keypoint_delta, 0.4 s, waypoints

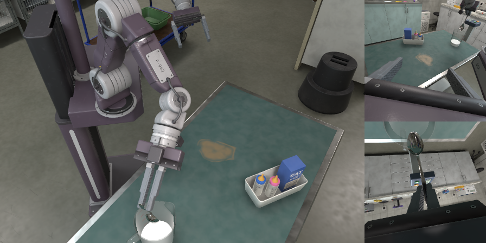R -87 636 336, -26 55 -80, 95 0 -31, 10. L 49 633 1063, 25 46 -85, -97 10 -23, 110. Camera 929, 0 72 69, 100 0 0

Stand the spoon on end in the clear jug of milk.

R501578500510501498490501504 L500500500
